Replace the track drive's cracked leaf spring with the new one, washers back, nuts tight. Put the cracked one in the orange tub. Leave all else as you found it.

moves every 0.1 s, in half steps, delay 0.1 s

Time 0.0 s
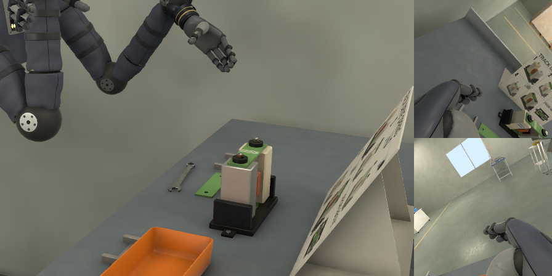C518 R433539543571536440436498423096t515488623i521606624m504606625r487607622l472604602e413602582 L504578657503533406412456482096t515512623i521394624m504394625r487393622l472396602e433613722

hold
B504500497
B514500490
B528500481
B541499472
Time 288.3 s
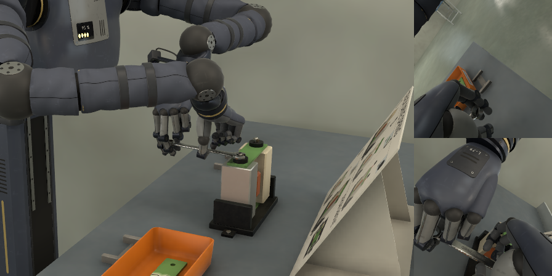C518 R503610556494599514544490589010t518529607i517565608m506543574r490541565l479539559e422568511 L485610567513599492552500585012t515464624i525437627m507437627r490459566l478461559e529561662

Li498509497m499508497
Li498509497m499509497
L501500504i498509498m499509497
Li498509498m500509497
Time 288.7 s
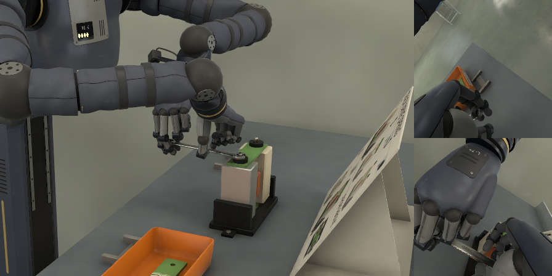C518 R503610556494599514545490589010t518529607i518565608m506543574r490541565l478539559e422568511 L484610567512599493552500585010t515464624i524440625m506439626r490459566l478461559e529561662

hold
Lm500508497
hold
hold
R502500500500494500500 L506500501500492502500
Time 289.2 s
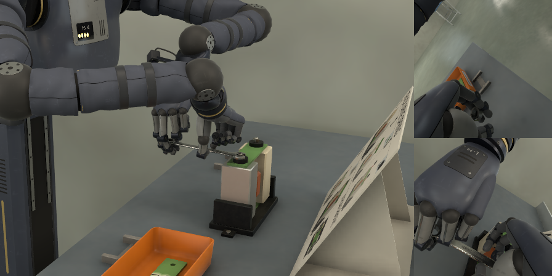C518 R503610556494599514544490589010t518529607i518565608m506543574r490541565l478539559e422568511 L484610567513599493552500585007t515464624i524443625m506442625r490459566l478461559e529561661

R500500498500482500500 L504500493500482502500
R502500500500490500500 L510500502500490500500m500507497
R506500510500514502500 L521500523500512500500
R509502516500530502500 L531500538500528500500m500505498
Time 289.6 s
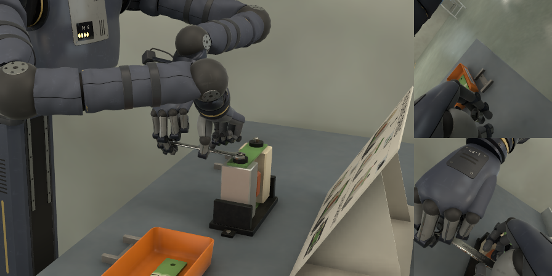C518 R503609556493599514538490592010t518529607i518565608m506543574r490541565l478539559e424568512 L484610566512599494547500588005t515464624i523445625m506444625r490459566l478461559e529561660

R510500519498534500500 L536500543498532500500i499504499
R509500514498524500500 L533500536498524502500
R506500510500510500500 L522500519500510502500
hold
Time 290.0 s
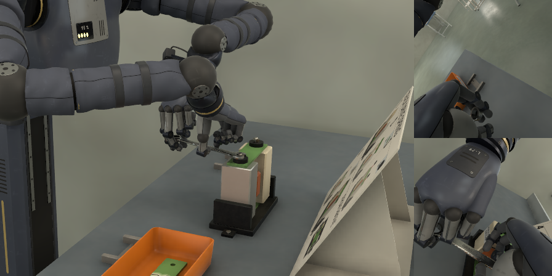C518 R505609559495599514557491582010t518529607i518565608m506543574r490541565l478539559e420569511 L488610573511599490564500577007t515464624i524442626m507442625r490459566l478461559e531561668

L509502504
R502500500 Lm499507497
hold
hold
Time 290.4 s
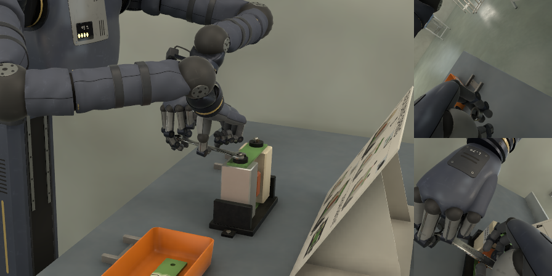C518 R505610559496599515557490581010t518529607i518565608m506543574r490541565l478539559e420569511 L488610573511599491565500576007t515464624i524442626m507442625r490459566l478461559e531561668

R503500503 Li499505498
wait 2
R503500503
R503500503500502500500 L513500507500502500500
R505502505500506500500 L516500512500504500500i498504498
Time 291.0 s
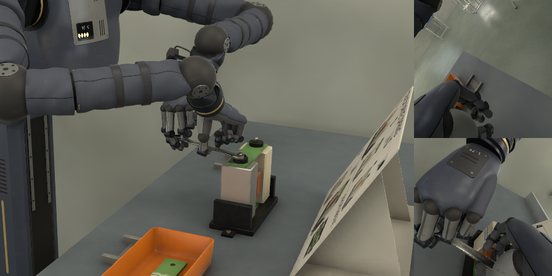C518 R505610559496599515557490581010t518529607i518565608m506543574r490541565l478539559e420569511 L488610573510599491565500576007t515464624i524443625m506442625r490459566l478461559e531561668

R505502505500508500500 L517500514500506500500
R505500507500508500500 L519500515500508500500i498504499
R507500508500508502500 L521502515500508500500m499509497
R507500506500508502500 L521502515500508500500i499505499
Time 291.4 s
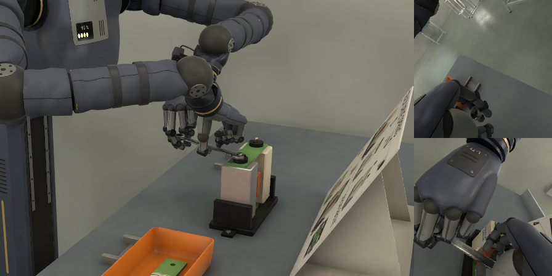C518 R505610559497599515562490578010t517529607i518565608m506543574r490541565l478539559e419569510 L490610575510599490570500572008t515464624i523441625m506440625r490459566l478461559e531561669

R507500506500508500500 L519500515500508502500
R505500505498508500500 L522500513500506502500
R505500507498508500500 L522502513500506500500i500507498m500511496e503494513
R507500508500510500500 L521502515500508500500
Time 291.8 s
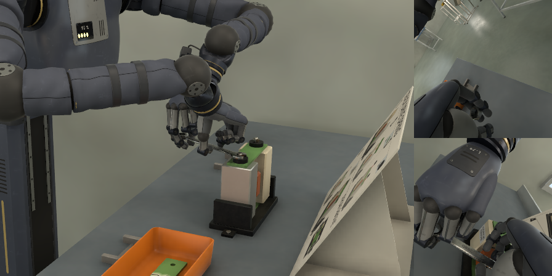C518 R506610560497599515567491574010t517529607i518565608m506543574r490541565l478539559e419569510 L491610577509599490574500567009t515464624i523441625m505440626r490459566l478461559e531561671

R507502506500510500500 L521500515500508500500
R507500506500508500500 L522500513500508500500m500511496
R507500508500508500500 L522500513500508500500i498505499m500512496
R507500506500508500500 L522502513500508502500m500512495
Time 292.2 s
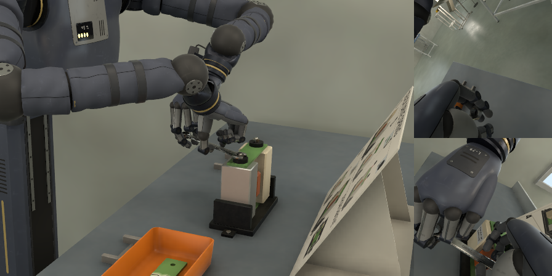C518 R507610561499599515571490569010t517529607i518565608m506543574r490541565l478539559e418569510 L493610578509599489579500562008t515464624i524443625m506440626r490459566l478461559e531561672

R507500506500508500500 L522502513500506502500
R507502506500508502500t500501499e498494498 L524500513500506500500
R505502505500508502500e498494498 L524500513500508500500
R507500506500510500500e498494498 L524500513500508500500m499512495
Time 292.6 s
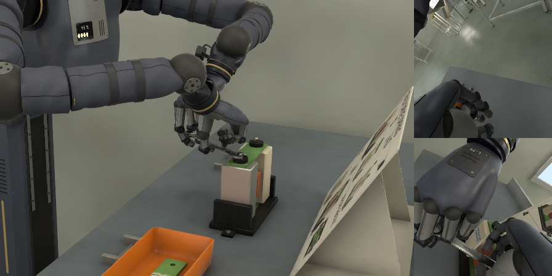C518 R508610562499599516576491565010t517529606i518565608m506543574r490541565l478539559e418568510 L495610580508599489582500557006t515464624i523443625m507443625r490459566l478461559e531561673

R507500506500510500500 L518500510498508502500m499509496
R505500503500508500500 L519500508500508500500m499508496
R505500503500508500500 L521500509500508500500i499502499m500508497
R505500503500508500500 L521500509500508500500i500502499m500507497
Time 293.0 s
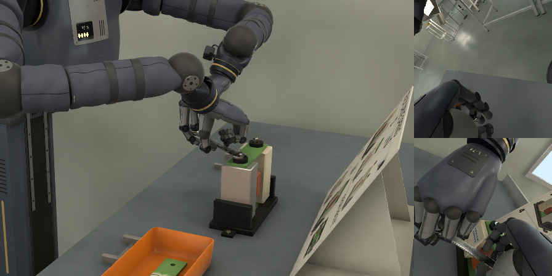C518 R509610562500599516580490560009t517530606i518565608m506543574r490541565l478539559e418567509 L498610582507599488586500551005t515464624i523444625m506444624r490459566l478461559e531562674

R507500506498508500500 L521500509500506502500
R507500506498508500500 L519500508500506502500i500501499m499506497
R507500506500508500500 L521500509500508500500i499501500
R505500503500508500500t500500501 L521500509500508500500
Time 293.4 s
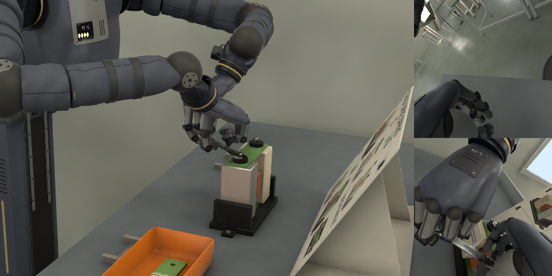C518 R509610563501599515583490555009t517530606i518565608m506543574r490541565l478539559e417567509 L500610583506599488589500546006t515464624i524444625m507443625r490459566l478461559e531562675

R505500503500508500500 L521500509500508500500i500501500m499507497
R507502504500510500500 L521500509500508500500
R507502504500510502500 L521500509500508502500
R507500506500508502500 L521500509498508502500m499508497
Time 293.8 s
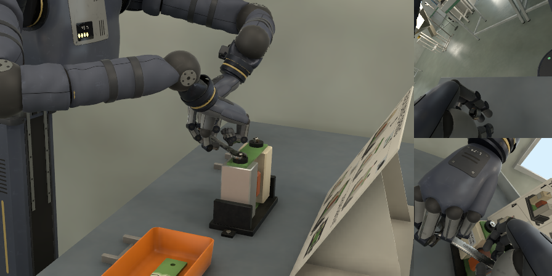C518 R510610563503599515587490549009t517530607i518565608m506543574r490541565l478539559e417567509 L502610584506599487592500539007t515464624i524442626m506441625r490459566l478461559e531562675

R507500506500508500500 L521500509500508500500i499503499m499509497
R507500504500508500500t500500499 L521500507500508500500
R505500503500508500500 L521500507500508500500
R507500504500508500500 L523500507500508500500
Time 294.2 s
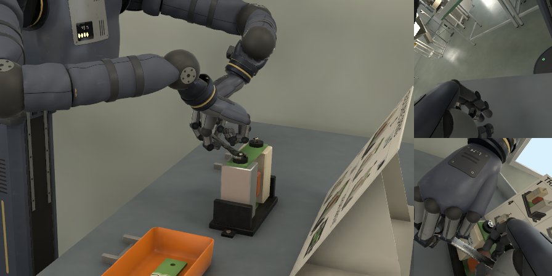C518 R511609564503599515590491543010t517529606i518565608m506543574r490541565l478539559e418567509 L504610585505599487594500533008t515464624i524442625m506440626r490459566l478461559e531562674

R507502504500508500500 L523500507500508500500m500510496
R507502504500510500500 L523500505500508502500m500511496
R507502504500510500500 L523500505500508502500
R507500504500508500500 L523500507500508500500
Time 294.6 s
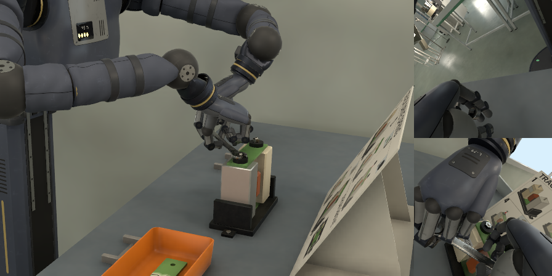C518 R512610564504599515592490537010t517529606i518565608m506543574r490541565l478539559e418568510 L507610586503599487596500526008t515464624i524442625m506441626r490459566l478461559e531563673

R508500502500508500500t500500501 L523500507500508500500m500511496
R508500502498508502500 L523500505500506500500
R507502504498508502500 L523500505500506500500m500512496
R507500504500508500500 L523500505498508500500
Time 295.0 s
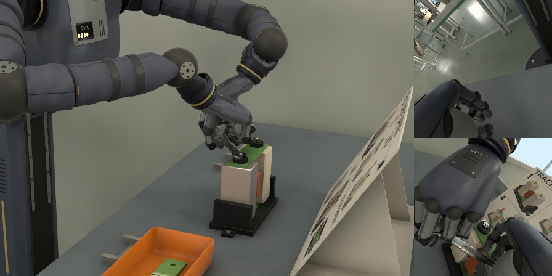C518 R513610565505599514594491532010t517529607i518565608m506543574r490541565l478539559e419568510 L509610586503599487598500520007t515464624i524442625m507441626r490459566l478461559e531563672

R507502504500508500500 L523500505500508502500m499512495
R508500502500508500500t500500499 L521500505500506500500e502490500
Lm498514494
Lm498514494
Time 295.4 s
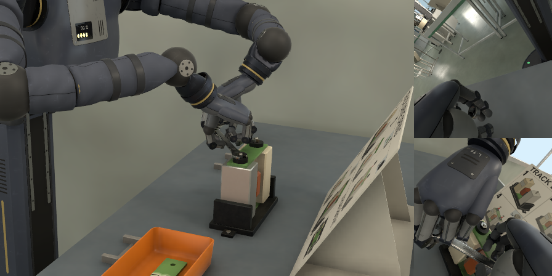C518 R514609565506599514596490526010t517529607i518565608m506543574r490541565l478539559e419568510 L510610586503599486599500515009t515464624i524441625m508440626r490459566l478461559e531562671

L519500506
Rt500501500 Lm499515493
L520500504500498502500i499504499
Lm499516493
R507502504 Lm498516493
